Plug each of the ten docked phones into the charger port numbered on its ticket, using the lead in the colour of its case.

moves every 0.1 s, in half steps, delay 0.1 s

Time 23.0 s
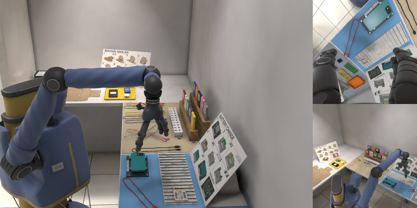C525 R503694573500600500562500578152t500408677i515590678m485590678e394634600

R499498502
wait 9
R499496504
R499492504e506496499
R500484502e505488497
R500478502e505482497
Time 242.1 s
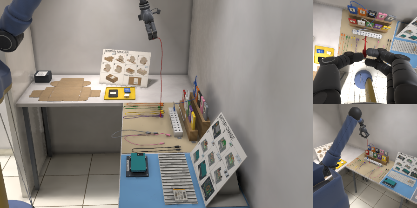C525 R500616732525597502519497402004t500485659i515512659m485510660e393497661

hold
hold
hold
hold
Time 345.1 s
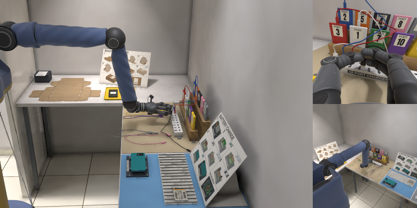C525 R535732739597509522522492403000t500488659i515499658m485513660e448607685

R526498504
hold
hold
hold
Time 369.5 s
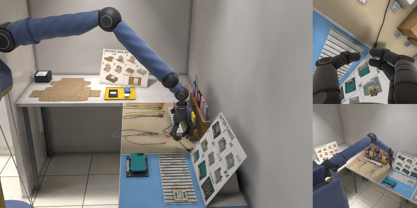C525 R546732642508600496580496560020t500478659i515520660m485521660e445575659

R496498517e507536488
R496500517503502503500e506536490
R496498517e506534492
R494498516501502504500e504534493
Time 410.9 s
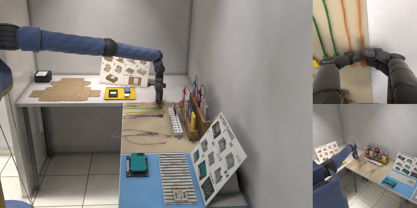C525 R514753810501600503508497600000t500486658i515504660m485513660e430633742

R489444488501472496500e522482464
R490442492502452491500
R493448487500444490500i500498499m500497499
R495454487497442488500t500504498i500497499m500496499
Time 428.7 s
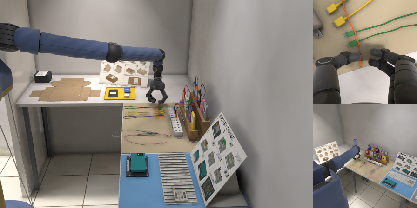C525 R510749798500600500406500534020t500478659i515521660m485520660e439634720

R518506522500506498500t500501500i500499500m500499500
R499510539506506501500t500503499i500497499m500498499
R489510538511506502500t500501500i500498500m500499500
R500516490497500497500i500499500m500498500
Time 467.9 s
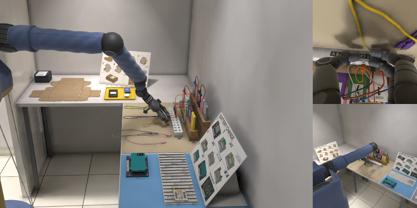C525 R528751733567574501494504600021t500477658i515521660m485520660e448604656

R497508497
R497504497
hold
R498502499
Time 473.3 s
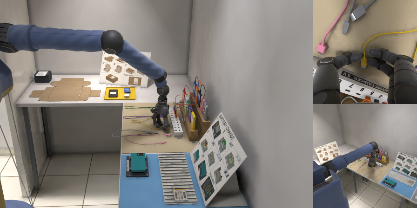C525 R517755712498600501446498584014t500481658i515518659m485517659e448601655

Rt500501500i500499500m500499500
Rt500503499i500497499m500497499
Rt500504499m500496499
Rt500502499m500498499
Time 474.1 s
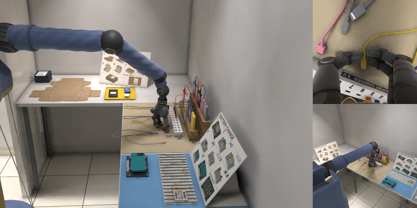C525 R517756712499600502447497585010t500483657i515515659m485516660e448601655

R498500500t500499501i500501500m500501500
R498502499500502500500i500501500
hold
hold
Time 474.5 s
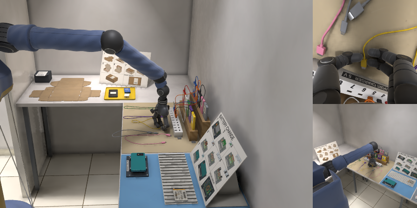C525 R517756712499600503450497587011t500483657i515516659m485517660e448601655

R496500499
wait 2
R498498500
R500496500
R500496500
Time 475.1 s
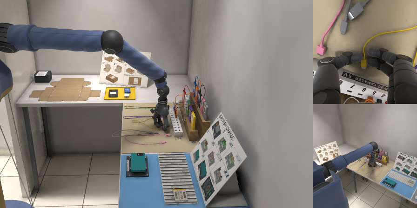C525 R518756713499600503450497587011t500483657i515516659m485517660e448602655

R500500500
hold
hold
hold
hold
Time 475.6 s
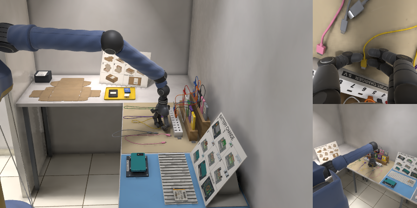C525 R518756713499600502450497587011t500483657i515516660m485517660e448602655

Rt500501501i500499500m500498500
Rt500503499i500497499m500496499
Rt500505498i500495498m500495498
R496498499
Rt500503499i500497499m500496499
Rt500501501i500499500m500498500
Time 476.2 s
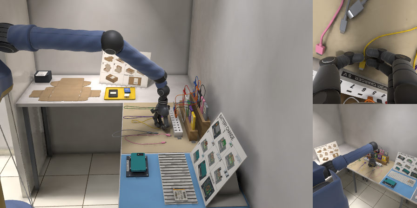C525 R518756713499600503450497587004t500487656i515512658m485513658e448602655

Rt500499502i500501501m500500501
Ri500500501m500500501
Rt500500501
Ri500499500m500498500
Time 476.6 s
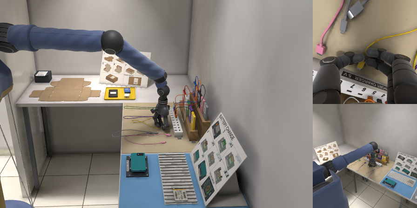C525 R518756713499600503450497587002t500487657i515512659m485512659e448602655

Rt500501500
Ri500499500
Rt500501500
Ri500499500
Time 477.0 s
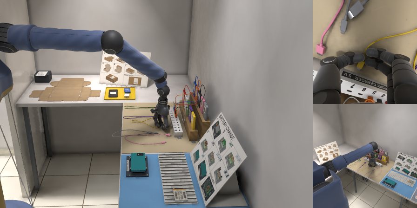C525 R518756713499600503450497587001t500488657i515511659m485511659e448602655

hold
Rt500501500i500499500m500498500
R498498499
Rt500502500i500498500
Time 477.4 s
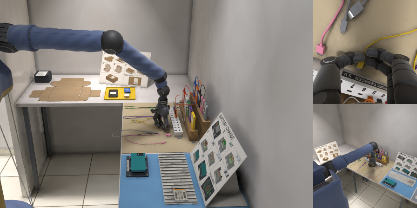C525 R518756713499600503450497587000t500488657i515511659m485511659e448602655

Rt500503499i500497499m500497499
Rt500504499i500497499m500496499
Rt500504498i500496498m500495498
Rt500505498m500495498
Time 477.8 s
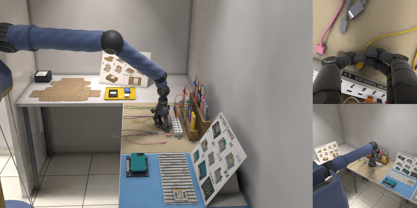C525 R518756713499600503450497587000t500490657i515509659m485509659e448602655

Rt500506497i500495498m500494497
hold
hold
hold
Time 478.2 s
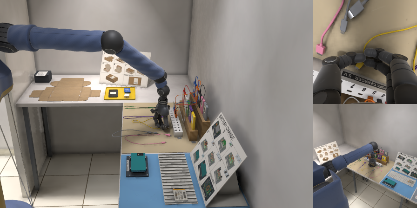C525 R518756713499600503450497587000t500492656i515507658m485508659e448602655

Rt500503498i500498499m500497498
Rt500496500i500505500m500503500
Rt500489502i500511501m500510501
Rt500487503i500512502m500512502
Rt500489503i500509502m500511502
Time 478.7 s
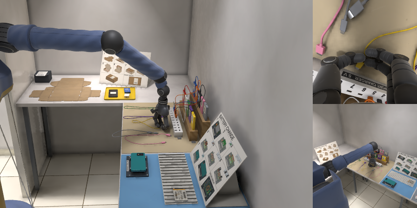C525 R518756713499600503450497587000t500490656i515510658m485510659e448602655

Rt500491503m500508501
Rt500493502m500506500
Rt500494502
Rm500499500
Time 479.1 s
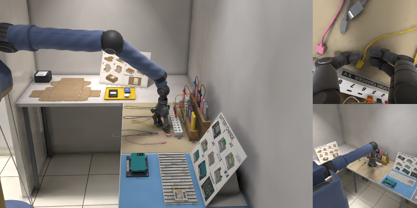C525 R518756713499600503450497587021t500478658i515520660m485523660e448602655

Rm500497500
Rt500502501i500499500m500499500
Rt500505500i500497499m500498499
R498494499500512500500t500507498i500495498m500497498
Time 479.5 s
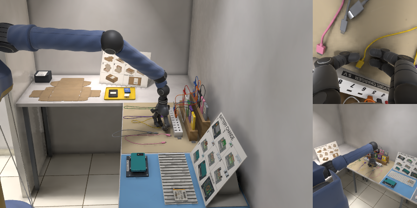C525 R518756713499600502450497587021t500477658i515520660m485522660e448602655

R498482500498532500500t500506498i500496498
R498470500496546501500t500497502i500503501m500499501
R496464501496552499500
R494470499498540499500t500496502
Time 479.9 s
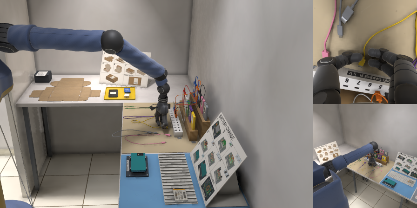C525 R518752713499600501474499597016t500481658i515518659m485520659e447601655

hold
R500494498
hold
hold
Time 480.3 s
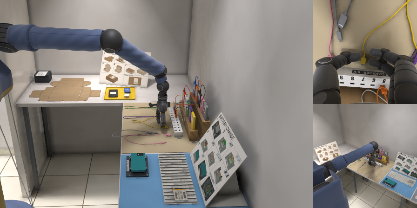C525 R518750713500600500486500599019t500478659i515520660m485520660e447600653

hold
hold
R497494495
R497494495
hold
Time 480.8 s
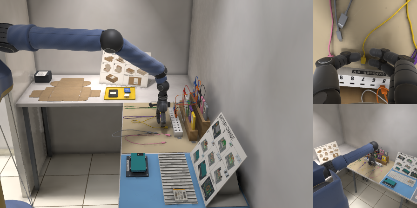C525 R518749713500600500486500599019t500478659i515520660m485520660e447600653

hold
R500500500500504500500t500501500
R507510502502514500500t500504499i500498499m500498499
R514520505504520501500t500502500i500497500m500497500
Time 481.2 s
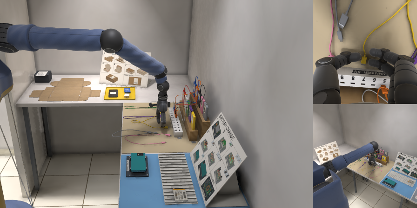C525 R518750713500600500487500599019t500479659i515520660m485520660e447600653

R509522504t500503499i500498499m500498499
R502518500502504500500t500505497i500496498m500496498
R498514499t500501500i500499500m500499500
R497508497t500502499i500497499m500497499
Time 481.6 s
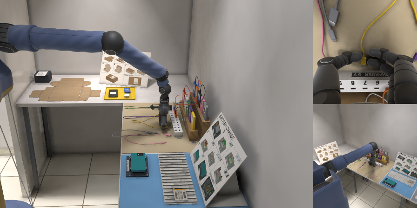C525 R520755714499600502496498600012t500483657i515517659m485517659e448603656

R496504499t500497502i500501502m500501502
Ri500501501
Rt500496503m500502502
Rt500496503i500502502
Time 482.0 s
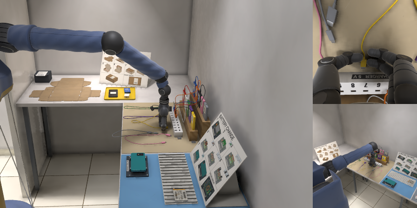C525 R520756714500600502497498600010t500483657i515516659m485516659e448603657

R498502499t500496503m500503502
Rt500496503i500502501
R498502499t500495503i500503501
R501498498500504500500m500503502
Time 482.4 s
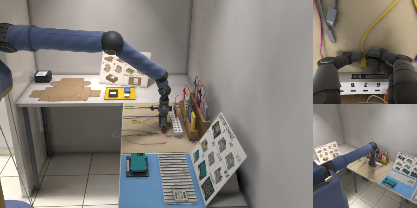C525 R520756714500600502497498600011t500483657i515516660m485516660e448603657

R504496499500508498500t500495504
R502500500i500500501
R500502498i500499500
R498502499502500500500
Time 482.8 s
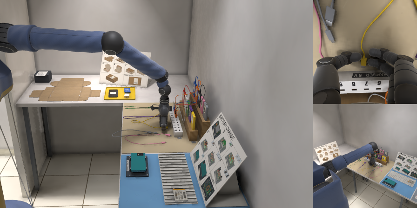C525 R521755714500600502500498600016t500480659i515519661m485518661e448603657

R498500499
Rt500498502m500501500
hold
Rm500500499
Rm500499499
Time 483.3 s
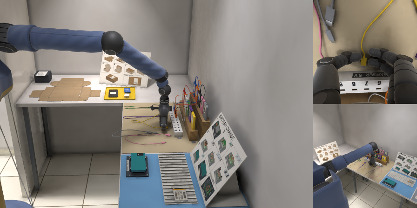C525 R521755714500600502500498600016t500480659i515518660m485519661e448603657

Rt500504501i500494500m500494500
R498498499t500505500m500495500
Ri500494500m500495500
Rt500499499i500494499m500499499
Ri500494499
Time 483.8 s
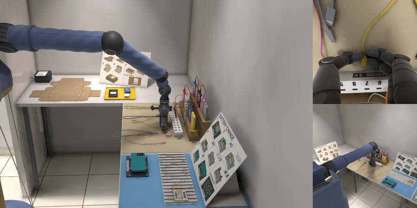C525 R521755714500600502500498600008t500483659i515513661m485515661e448603657

R498498499t500501499i500499499m500498499
Rt500504499i500500499m500496499
Rt500506498i500499498m500495498
Rt500506497m500494497
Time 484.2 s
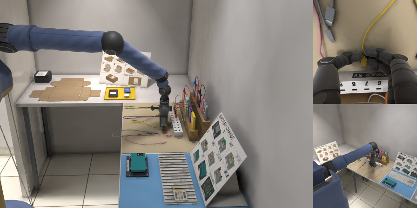C525 R521756714500600502500498600007t500483658i515509659m485515660e448603657

R498498499t500506497i500497499
Rm500493498
Rt500506497
hold
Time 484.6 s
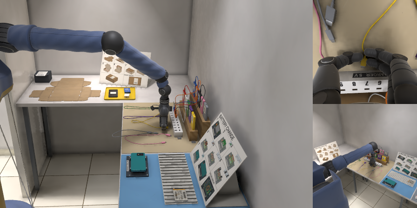C525 R521756714500600503500497600005t500484658i515507658m485515660e448603656

Rt500507497m500493497
hold
hold
Rt500507496i500497499m500493497
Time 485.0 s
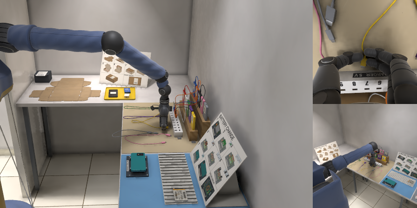C525 R521755714501600503500497600004t500484659i515507658m485514660e448603656

Rt500508496
Rm500492498
hold
hold
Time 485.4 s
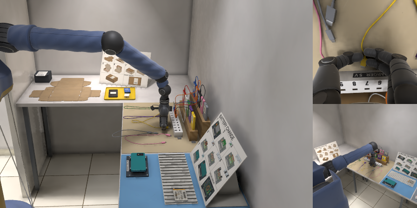C525 R521755714501600503500497600003t500484659i515506659m485514659e448603656

R498496499
hold
hold
Rt500507496i500498499m500494498
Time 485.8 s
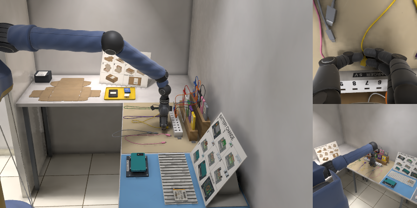C525 R521755714501600503500497600003t500484659i515506659m485513660e448603656

Rm500493498
Rt500505497i500499500m500495499
hold
hold
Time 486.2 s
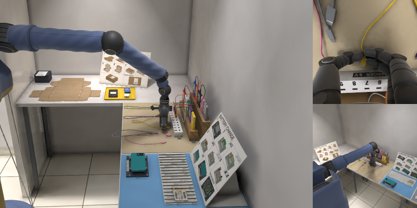C525 R521755714501600503500497600004t500484659i515507659m485514660e448603656

Ri500499499
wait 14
Re504496534
Re504496534
Re504496534
Re504496534
Re504496534
Re504496534
R498492500
R496484501
R496472499
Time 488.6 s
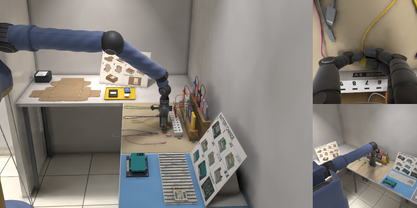C525 R521755714501600503500497600004t500484659i515507659m485513660e448603656

R498458499500498500500
R496458499500480492500
R496466499499456480500
R493474498495442472500e494426510
